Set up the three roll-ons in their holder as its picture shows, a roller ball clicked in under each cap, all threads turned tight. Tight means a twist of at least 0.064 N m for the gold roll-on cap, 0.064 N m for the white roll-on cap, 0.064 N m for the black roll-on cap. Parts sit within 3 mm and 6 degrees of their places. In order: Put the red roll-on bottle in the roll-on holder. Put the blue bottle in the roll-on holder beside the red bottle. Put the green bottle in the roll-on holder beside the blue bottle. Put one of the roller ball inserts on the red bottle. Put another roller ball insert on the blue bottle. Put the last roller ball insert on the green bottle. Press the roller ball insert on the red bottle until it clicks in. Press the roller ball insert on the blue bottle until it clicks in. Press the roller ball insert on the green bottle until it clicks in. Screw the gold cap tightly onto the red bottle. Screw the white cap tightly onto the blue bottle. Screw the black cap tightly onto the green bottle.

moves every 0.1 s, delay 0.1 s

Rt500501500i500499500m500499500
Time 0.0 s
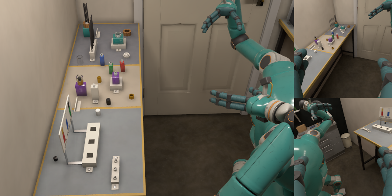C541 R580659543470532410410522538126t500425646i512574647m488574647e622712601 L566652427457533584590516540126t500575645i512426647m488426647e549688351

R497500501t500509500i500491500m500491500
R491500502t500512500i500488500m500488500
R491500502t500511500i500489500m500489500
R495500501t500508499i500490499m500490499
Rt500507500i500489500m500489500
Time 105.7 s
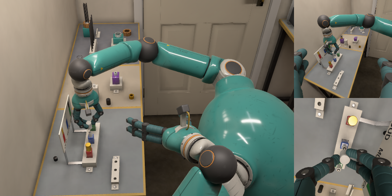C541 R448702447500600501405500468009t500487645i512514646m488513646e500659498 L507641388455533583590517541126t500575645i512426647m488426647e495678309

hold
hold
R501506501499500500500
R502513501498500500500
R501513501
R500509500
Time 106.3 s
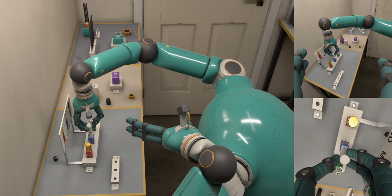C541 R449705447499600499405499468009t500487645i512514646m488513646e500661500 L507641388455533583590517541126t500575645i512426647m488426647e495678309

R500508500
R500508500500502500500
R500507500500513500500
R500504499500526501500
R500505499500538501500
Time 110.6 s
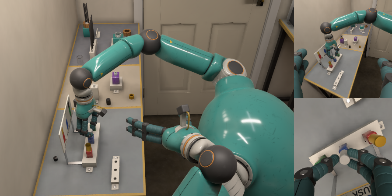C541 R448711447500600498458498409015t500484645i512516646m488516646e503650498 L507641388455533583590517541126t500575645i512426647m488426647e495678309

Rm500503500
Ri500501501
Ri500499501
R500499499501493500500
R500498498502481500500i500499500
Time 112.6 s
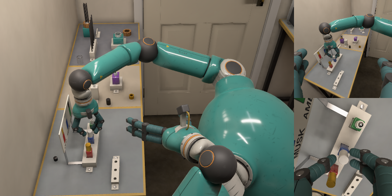C541 R447711446500600500582500557024t500479645i512520647m488520646e500659498 L507641388455533583590517541126t500575645i512426647m488426647e495678309

R501499500500450500500e500501501
R501500500499450500500
R500500499499450500500
R500500500500450499500
R501500500500450499500
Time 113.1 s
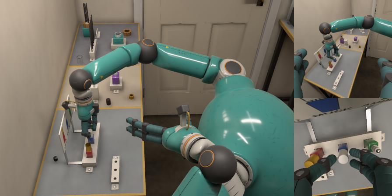C541 R448710446500600500502500600024t500479645i512520647m488520646e500661499 L507641388455533583590517541126t500575645i512426647m488426647e495678309

R501500500500450500500
R501500500500451500500
R500500500500451499500
R500500500499450499500
R500500501499450500500
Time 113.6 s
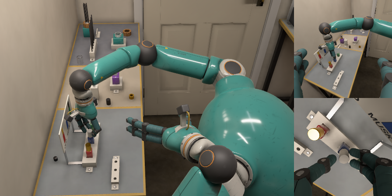C541 R448710446500600500421500561024t500479645i512520647m488520646e499663498 L507641388455533583590517541126t500575645i512426647m488426647e495678309

R501501502500450500500
R500500501500450500500
R500500500500450499500
R500500500500454499500
R500500500500463500500
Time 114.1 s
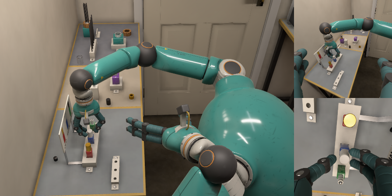C541 R448711446500600500404500472024t500479645i512520647m488520646e499664499 L507641388455533583590517541126t500575645i512426647m488426647e495678309

R500500500500475500500
hold
hold
R500500500500500500500
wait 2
Rt500505500i500495500m500495500
hold
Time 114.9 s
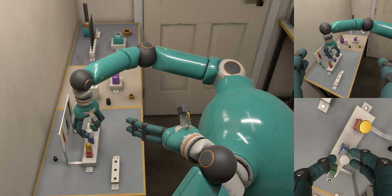C541 R448710446500600500417500445024t500479645i512520647m488520646e499665499 L507641388455533583590517541126t500575645i512426647m488426647e495678309

Rt500505500i500495500
Rt500505500i500495500m500495500
Rt500505500i500495500m500495500
Rt500501500i500495500m500495500
Rt500503499i500498499m500498499
Rt500508496i500494497m500495497
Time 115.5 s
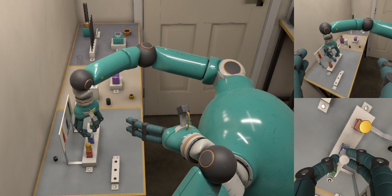C541 R448710446500600500417500445012t500485646i512513647m488514647e499665499 L507641388455533583590517541126t500575645i512426647m488426647e495678309

Rt500514494i500492496m500492496
Rt500514494i500491496m500491496
Rm500491497
hold
hold
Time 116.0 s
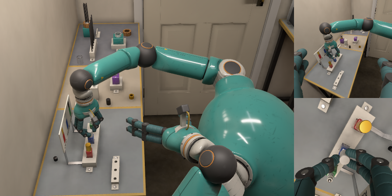C541 R448711446500600500417500445009t500487645i512513646m488513646e499665499 L507641388455533583590517541126t500575645i512426647m488426647e495678309

hold
R500500500500507500500
R500500500500519500500
R500500500500532500500e500495499
R500500499500544500500
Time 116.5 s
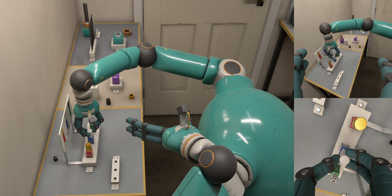C541 R448711446500600500407500462009t500487645i512512646m488514646e499665499 L507641388455533583590517541126t500575645i512426647m488426647e495678309

R500500499500550500500t500508497i500494498m500493498
R500500498500551501500
R500500499501552501500
R499500499500552500500t500509496i500493497m500492497
R499500499500552500500t500510496i500492497m500491497
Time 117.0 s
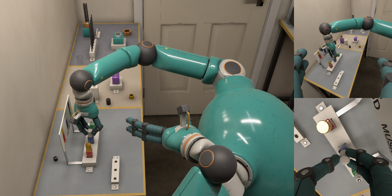C541 R448711446500600500415500552010t500487645i512513646m488514647e499663499 L507641388455533583590517541126t500575645i512426647m488426647e495678309

R499500499500552500500t500509496i500493497m500492497
R499500500501552500500t500510496i500492497m500491497
R499500500501552500500t500509496i500493497m500493497
R499500500500552501500t500510496i500492497m500492497e501492499
R499500500500552501500t500508497i500494498m500493497
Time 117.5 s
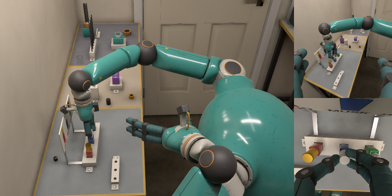C541 R447711445500600500506500600009t500487645i512512646m488514646e499661498 L507641388455533583590517541126t500575645i512426647m488426647e495678309

R499500501500552500500
R499500501501552500500t500510496i500493497m500492497
R499500501501552500500t500508497i500494498m500493498
R499500501500552500500t500510496i500493497m500492497
R499500502500552501500t500508497i500494498m500493498
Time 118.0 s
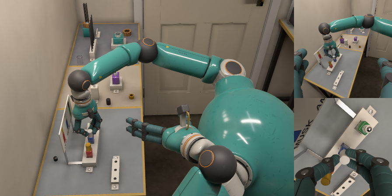C541 R447711446500600499581500559010t500487645i512512646m488514647e500659497 L507641388455533583590517541126t500575645i512426647m488426647e495678309

R500500501501552501500t500509496m500492497
R500500501501552500500
R500500501500552500500t500510496i500492497m500491497
R500500501500552500500t500511495i500491496m500490496
R501500501500552500500t500512495
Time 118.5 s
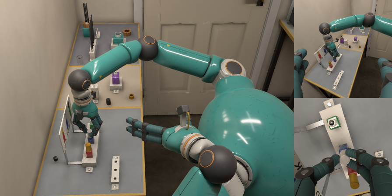C541 R447711446500600500590500456009t500487645i512512646m488514647e500656498 L507641388455533583590517541126t500575645i512426647m488426647e495678309

R501500501500552500500t500508497i500495498m500492497
R501500501501552500500e503491499
R501499501501548500500t500509496i500495498m500491496
R500500500500539501500t500510496m500488496
R500500500500526501500t500508497i500501500m500489496
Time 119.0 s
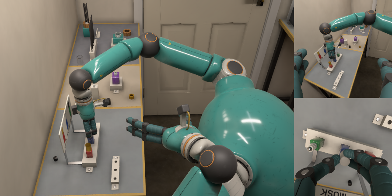C541 R448711447500600500523500403007t500487645i512508644m488516647e502653498 L507641388455533583590517541126t500575645i512426647m488426647e495678309

R499500500500512500500t500509497i500501501m500487496
R499500500t500510496m500485495
Rt500511495i500499500m500484494
hold
Rt500506498m500492497
Rt500499500i500501500m500500501
Rt500498500i500502500m500502500
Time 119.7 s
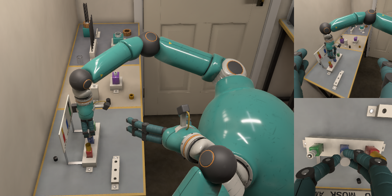C541 R448711447500600500513500401008t500488645i512508645m488517647e502652498 L507641388455533583590517541126t500575645i512426647m488426647e495678309

Rt500497500i500504500m500503500
Rt500496500i500505500m500503499
Rt500493500i500510501m500506499
Rt500493500i500510501m500504499
Ri500508501m500501499
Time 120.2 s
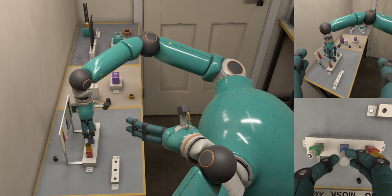C541 R447711447500600500513500401020t500481645i512515645m488522647e502652498 L507641388455533583590517541126t500575645i512426647m488426647e495678309

Rm500499500
Ri500502501
hold
hold
R500485502
R501472506500496500500
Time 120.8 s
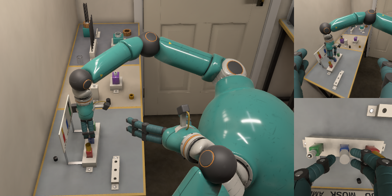C541 R447711447500600500513500401027t500478645i512521647m488522647e502651498 L507641388455533583590517541126t500575645i512426647m488426647e495678309

R504473521500481500500
R506485536500465500500
R506494541500456499500
R506500540500452499500
R507502537500451499500
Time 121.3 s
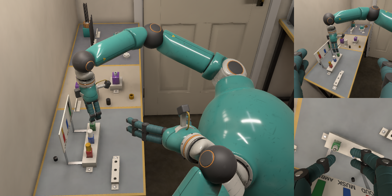C541 R450701460500600500555500416027t500478645i512521647m488522647e506649508 L507641388455533583590517541126t500575645i512426647m488426647e495678309

R507503537500450500500
R506504537500450500500
R506504537500451499500
R506505537500451499500e514507525
R506505537500450499500e514506523
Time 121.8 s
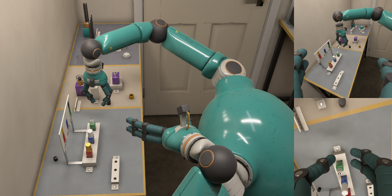C541 R454703483500600500600500503027t500478645i512521647m488522647e514654528 L507641388455533583590517541126t500575645i512426647m488426647e495678309

R506507537500451499500e516506523
R506509536499451500500e514510522
R506516535499452500500e515512522
R506523533500456500500
R504526522500471500500
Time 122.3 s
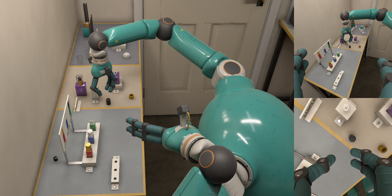C541 R457709502500600500559500581027t500478645i512521647m488522647e522660540 L507640388455533583590517541126t500575645i512426647m488426647e495678309

R502528510500487500500
R500517502
hold
hold
R501500500
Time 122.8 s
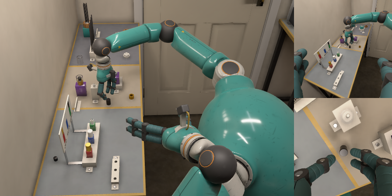C541 R458718507500600500543500591027t500478645i512521647m488522647e523664542 L507641388455533583590517541126t500575645i512426647m488426647e495678309

hold
R500501500
R500508500
R500516500
R500518500
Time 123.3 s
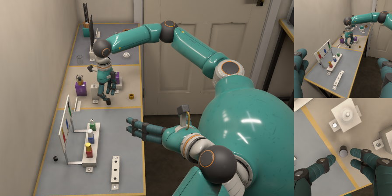C541 R458721507500600500543500590027t500478645i512521647m488522647e523665542 L507641388455533583590517541126t500575645i512426647m488426647e495678309

R500516500
R500509500
R500503500
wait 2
R500500500t500504500i500495500m500495500
hold
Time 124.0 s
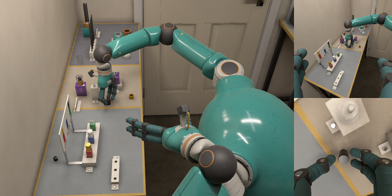C541 R458726507500600500543500590027t500478645i512521647m488522647e523667543 L507641388455533583590517541126t500575645i512426647m488426647e495678309

Rt500504500i500495500m500495500
Rt500504500i500494500m500495500
R499500500t500504500i500495500m500495500
Rt500504500i500494500m500495500
Rt500504501i500494500m500495500
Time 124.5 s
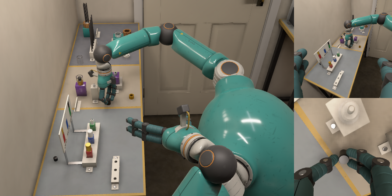C541 R458726507500600500543500590013t500484645i512514647m488514647e523667542 L507641388455533583590517541126t500575645i512426647m488426647e495678309

Rt500501499i500498499m500498499
Rt500507497i500495497m500495497
Rt500512494i500492496m500492496
Rt500513494i500491496m500491496
hold
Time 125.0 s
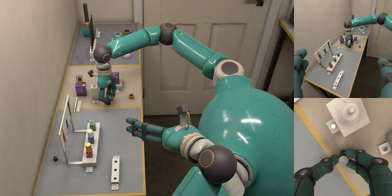C541 R458726507500600500543500590010t500485645i512511646m488512646e523667542 L507641388455533583590517541126t500575645i512426647m488426647e495678309

Rm500491497
Rt500511496
hold
hold
R499488493500495499500
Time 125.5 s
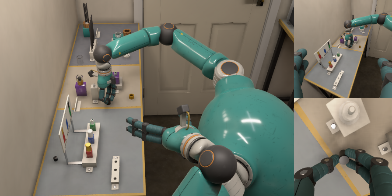C541 R458726507500600500543500590009t500486645i512511646m488513646e523667542 L507641388455533583590517541126t500575645i512426647m488426647e495678309

R497477485500488499500
R495474478500474500500
R494476474500460500500
R493477472500454500500
R493479471500453500500e486490480
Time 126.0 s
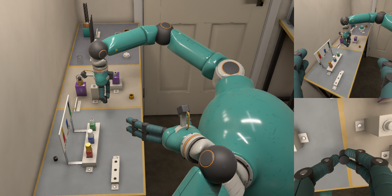C541 R455714497500600500497500600009t500486645i512511646m488513646e518664537 L507641388455533583590517541126t500575645i512426647m488426647e495678309

R493480472501452500500
R494480472501452500500
R494479472500453500500
R493480471500453500500
R493481471500452500500
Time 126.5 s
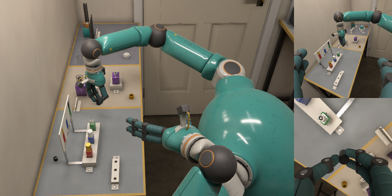C541 R452703481499600501420498560009t500486645i512511646m488513646e511659526 L507641388455533583589517541126t500575645i512426647m488426647e495678309

R493483470500452500500
R493488468499454500500
R493495467499457500500
R495509477500472501500
R498520489500487501500
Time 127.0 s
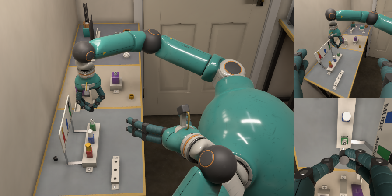C541 R448697464498600500402498481009t500486645i512511646m488513646e504658512 L507641388455533583589517541126t500575645i512426647m488426647e495678309

R500517497
hold
hold
hold
R500506501501500501500
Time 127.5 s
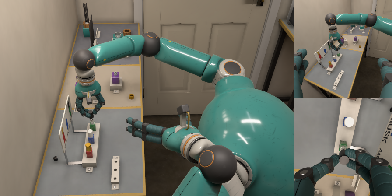C541 R448702463497600500403497475009t500486645i512511646m488513646e503661511 L507641388455533583590517541126t500575645i512426647m488426647e495678309

R500512501
R500513500501500501500
R500510500
R500508500e500500502
R500507500500502500500
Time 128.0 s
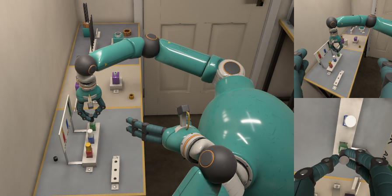C541 R448708463496600501403496475009t500486645i512511646m488513646e503663512 L507641388455533583590517541126t500575645i512426647m488426647e495678309

R500505500500513500500
R500505500500526500500
R500505499500538500500
R500503499500546500500
R500501499501550500500
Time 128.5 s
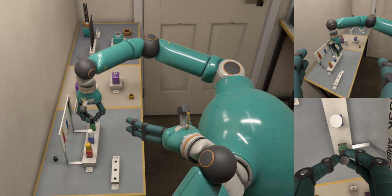C541 R447710463497600503402496519009t500486645i512511646m488513646e503663512 L507641388455533583590517541126t500575645i512426647m488426647e495678309

R499501499501551500500
R499501499500551501500
R499501500500551501500
R499501500500551500500
R499501500501551500500e500494494
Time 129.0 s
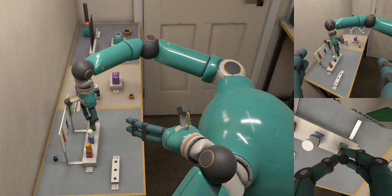C541 R447710462501600504469497595009t500486645i512511646m488513646e502662508 L507641388455533583590517541126t500575645i512426647m488426647e495678309

R499501500501551500500
R499501501500551501500
R499501501500551501500
R499501501501551500500
R499501501501551500500
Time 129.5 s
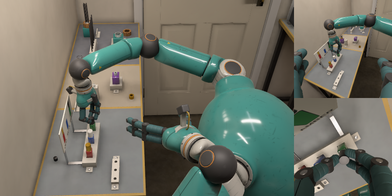C541 R447711462504600502552497585009t500486645i512511646m488513646e502660508 L507641388455533583590517541126t500575645i512426647m488426647e495678309

R499501501500551500500
R500501501500551501500
R500501501501551501500
R500501501501551500500
R500501502500551500500
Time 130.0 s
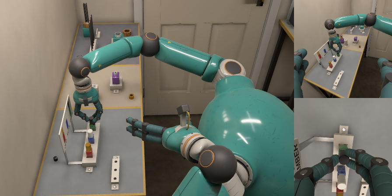C541 R446711463504600498600496496009t500486645i512511646m488513646e503659509 L507641388455533583590517541126t500575645i512426647m488426647e495678309

R500501502500550501500m500490496e504493506
R501501501500551501500
R501501501500551500500
R501501501500551500500
R501501501501551500500
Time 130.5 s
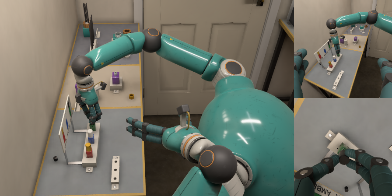C541 R447711463501600495562496422009t500486645i512511646m488512646e504656511 L507641388455533583590517541126t500575645i512426647m488426647e495678309

R501501501501551500500
R501501500500551500500
R501501500500550501500
R501501501501542500500e503490498
R500501501500532500500
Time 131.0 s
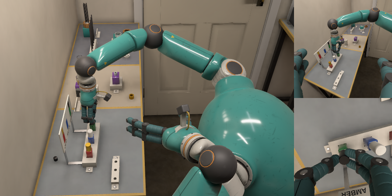C541 R447711463497600497474496404009t500486645i512511646m488512646e506653512 L507641388455533583590517541126t500575645i512426647m488426647e495678309

R500501500500519500500
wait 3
Rt500506498i500496499m500495498
Rt500501500i500499500m500499500
Rt500498500i500502500m500502500
Rt500497500i500503500m500503500
Rt500496500i500504500m500504500
